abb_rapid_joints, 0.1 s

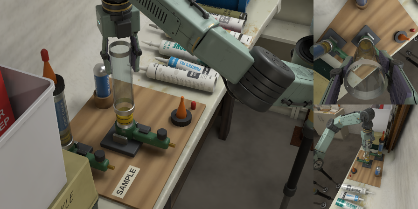R joints -49 121 71 84 -121 -109 -151, 704 -17 263, 0 0 -100, -97 -26 0, 50. Torso joints 618. Base. Camera 700 813 877, -7 -74 -67, -100 9 0
MoveAbsJ [-48.5,121.5,71.3,83.9,-121.4,-109.1,-151.1], vmax, fine, tool0;
g_MoveTo 49.7;
Set_torso [617.9];
Set_base [0.0,0.0,0.0];

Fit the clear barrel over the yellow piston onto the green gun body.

MoveAbsJ [-48.6,121.4,71.3,84.1,-121.4,-109.0,-151.1], vmax, fine, tool0;
g_MoveTo 45.0;
Set_base [0.1,-0.1,0.0];
